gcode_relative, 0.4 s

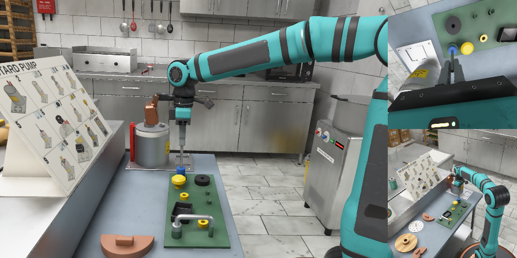R 364 -457 151, 0 0 -100, 33 94 0, 9. Camera 666 336 469, -38 -87 -31, -92 38 5

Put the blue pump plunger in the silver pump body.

G91 G1 X7.7 Y-22.6 Z78.1 A0.0 B0.0 C0.0 S0.0
